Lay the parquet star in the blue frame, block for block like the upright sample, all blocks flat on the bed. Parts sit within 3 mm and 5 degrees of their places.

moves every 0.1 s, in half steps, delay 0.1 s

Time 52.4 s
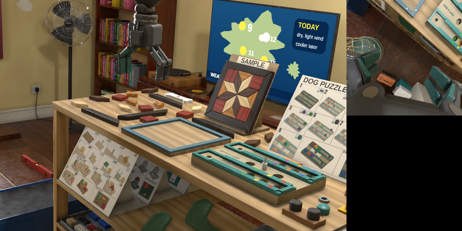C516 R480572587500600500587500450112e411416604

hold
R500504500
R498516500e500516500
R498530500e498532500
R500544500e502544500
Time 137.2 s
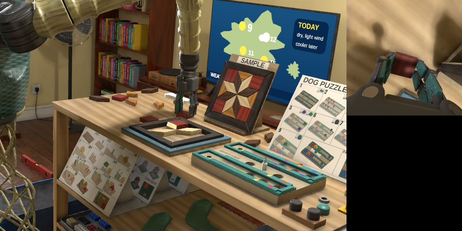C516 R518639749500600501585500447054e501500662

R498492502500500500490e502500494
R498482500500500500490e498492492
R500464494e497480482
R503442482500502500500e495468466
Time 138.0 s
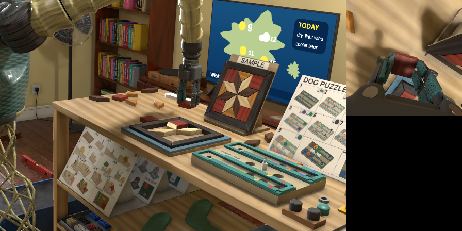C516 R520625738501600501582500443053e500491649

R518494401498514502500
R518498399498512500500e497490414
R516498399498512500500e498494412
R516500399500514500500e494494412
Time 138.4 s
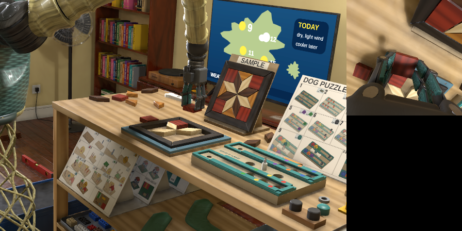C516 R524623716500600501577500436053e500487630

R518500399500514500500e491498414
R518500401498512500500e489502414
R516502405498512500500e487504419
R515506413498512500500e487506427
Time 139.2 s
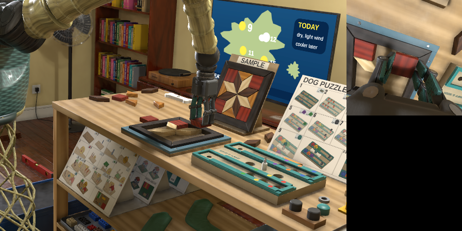C516 R531627679500600501564501424053e496489595

R500516494
R500508500
hold
R498498500
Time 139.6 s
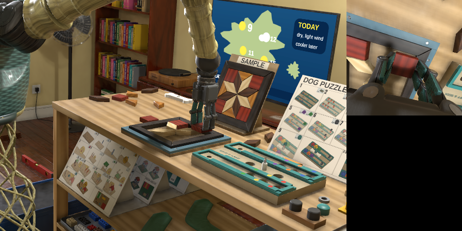C516 R531630677500600500564500423053e496491595

hold
R498502502
R500506502
R500512500
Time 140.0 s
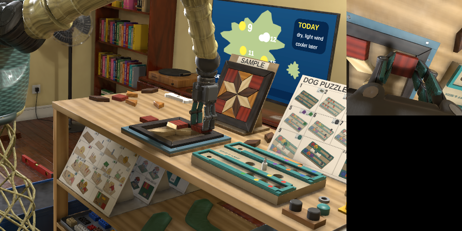C516 R531630677500600500564500423053e496491595

R500514500
R500512500
R500510502
R498508502
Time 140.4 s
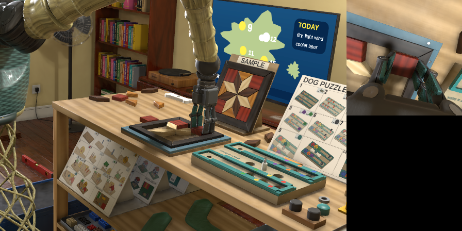C516 R532633677500600500564500423053e497492596

R498504500
hold
hold
hold
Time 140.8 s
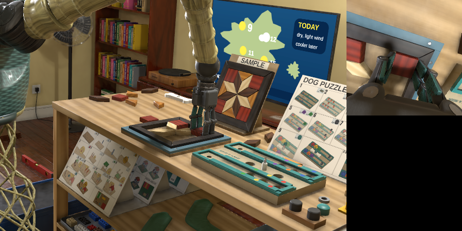C516 R532634677500600500564500423053e498492597

R498498502500500500511
hold
hold
hold
R498492502
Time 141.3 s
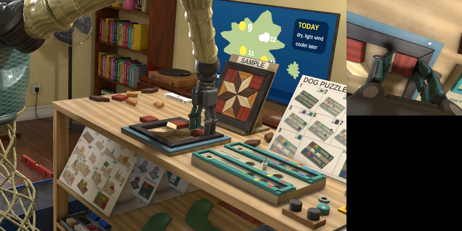C516 R531634677500600500564500423065e498492597

R496480504e494494490
R485470519500500500505e494486500
R466468547500498500500e495476528
R449474572500494500500e500472556
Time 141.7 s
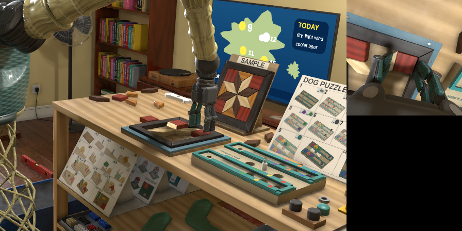C516 R530630678500600501564501423065e497491596

R438486588500492500500e503476574
R434492593500494500500e505478586
R432498591500494500500e502482590
R434498591500492500500e500486592
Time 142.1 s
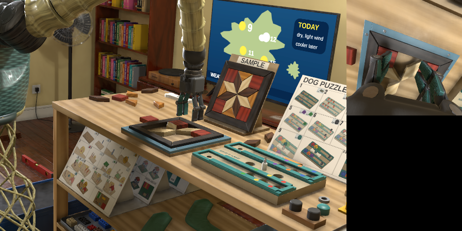C516 R520627693500600500567500426070e497485612

R436500592500492500500e498488590
R434498593502494500500e496490592
R432498591502494502500e492492592
R432498591502492502500e488496592
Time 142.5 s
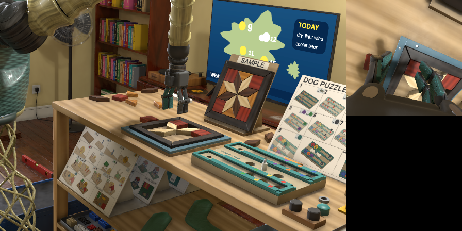C516 R504627716501600500571499430070e496482633

R434500593502492500500e486498592
R436500594500494500500e484500591
R436498594500494500500e480502589
R434498591502492500500e477504585
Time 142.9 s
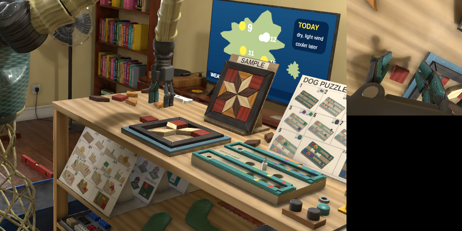C516 R490627735500600500575499434070e493481654

R434500591502492500500e477506583
R436500592502494500500e475510583
R434500591502494500500e471512583
R434498593502492500500e469512581
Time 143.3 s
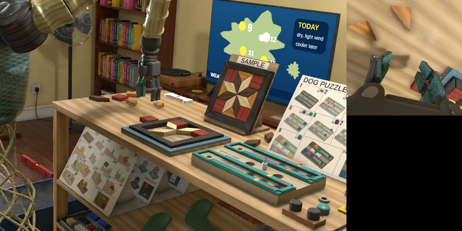C516 R476627755501600500578499438070e487482673

R434498593500492502500e467516581
R436500592500492500500e467518577
R436502592502494500500e465520575
R436500590502494500500e463520571
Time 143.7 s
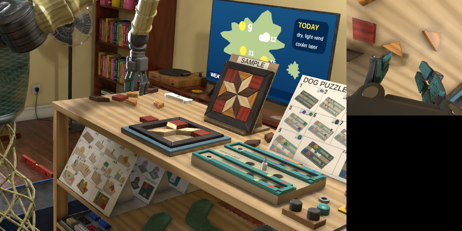C516 R462627775500600499582499442070e480485691

R439500584502494500500e463524567
R445504578502494500500e466524561
R453510566502494500500e470526555
R466516551
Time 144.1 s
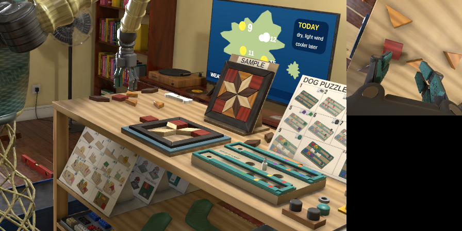C516 R448627794500600500584500446070e472490706

R479520529502498500500
R492516512
R498508502
R500502500
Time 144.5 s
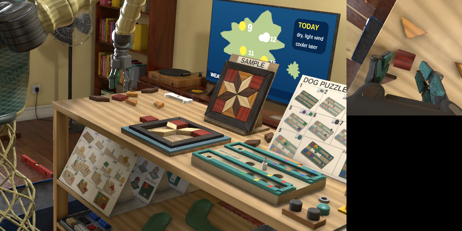C516 R443631801500600500585500447070e468495713

hold
hold
R500508500
R500518500
R500528500
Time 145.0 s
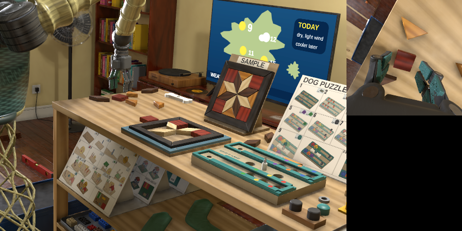C516 R443631801500600501585500448070e468495714

R500532500498502500500
R500528500
R500520500e504516504
R500510500
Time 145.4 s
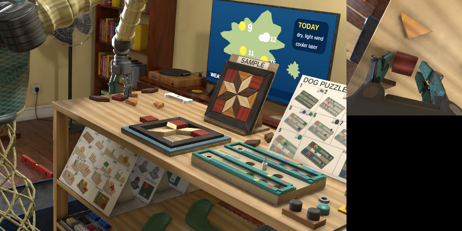C516 R443638801500600500585500447070e467499716

hold
hold
R500500500500500500460
R500500500500500500460
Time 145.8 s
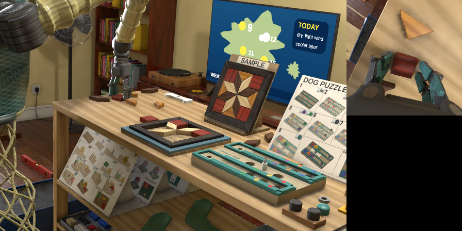C516 R443639801500600500585500447070e468500716

R500500500500500500460
R500500500500500500460
R500500500500500500490
R500500500500500500490
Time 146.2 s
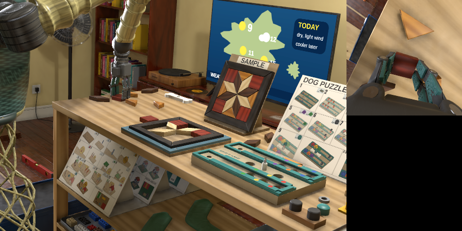C516 R443640801500600500585500447053e468500716

R498492500500500500490
R498480500
R502460492
R507438478500502500500
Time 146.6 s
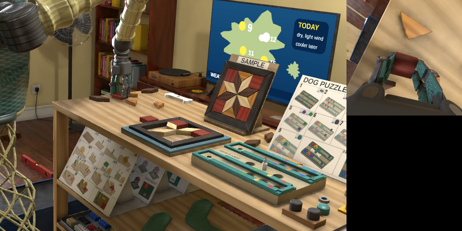C516 R443637801500600500585500447053e468499716

R516432453500504500500e518444445
R525444425500506500500e529446429
R532466407500506502500e531452425
R534484399498506502500e529458427
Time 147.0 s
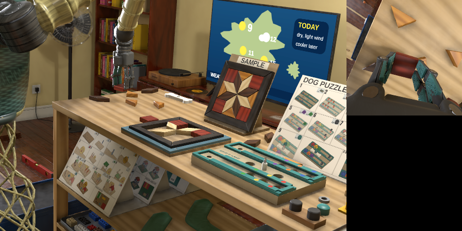C516 R447624789500600501583500444053e471487705

R534496399498508500500e527466431
R534500397498508500500e525468431
R534500395498508500500e523470429
R534500395498508500500e521472427
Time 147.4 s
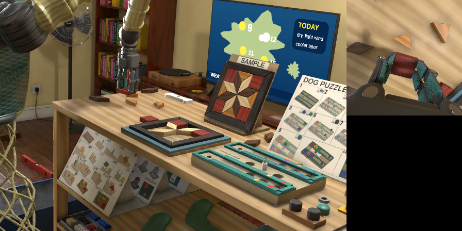C516 R455623767500600501580500440053e477479689

R534500397498508500500e519474427
R534500397498508500500e519474425
R534498397498508500500e517476423
R536498397500508500500e515478421
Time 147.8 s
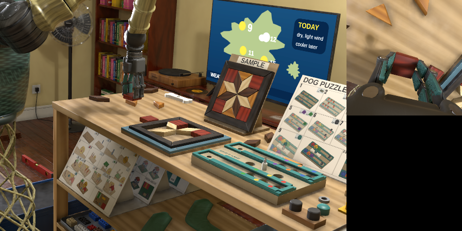C516 R463623745500600500576500435053e481473673

R536500397500508500500e513482418
R534500397498508500500e511484416
R534500397498508500500e509486416
R534498397498508500500e505486414
